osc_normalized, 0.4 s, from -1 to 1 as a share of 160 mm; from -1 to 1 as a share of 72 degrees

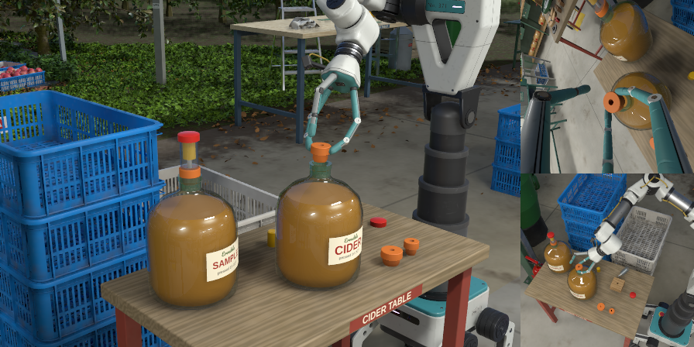R 654 115 300, 63 24 -74, -71 -19 -68, 53, tips 0 -44 200, 24 11 202, -23 15 203. Camera 1658 1058 691, -63 -71 -32, -75 66 0

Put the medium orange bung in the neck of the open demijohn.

[0.003, 0.000, -0.088, 0.000, 0.000, 0.000, 0.57, 0.000, 0.000, 0.000, 0.000, 0.000, 0.000, 0.000, 0.000, 0.000]
